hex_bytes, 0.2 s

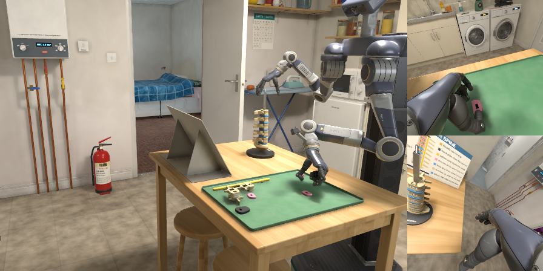R 380 237 1938, 0 100 0, -100 0 -5, 96, tips 15 -12 123, 21 106 124, 4 106 125, -13 107 122, -28 104 102. L 399 486 1188, -40 88 -24, -51 0 86, 31, tips 16 -15 108, 16 -79 108, 6 -44 74, -9 -40 66, -22 -39 60. Base. Camera 1275, 0 25 97, 100 -1 0

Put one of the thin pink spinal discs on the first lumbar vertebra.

8008008008008008000008008008008008008008008008008008008008008008007A580289D7CC814845AD8800800800800800800800800800800800800800800800800800800
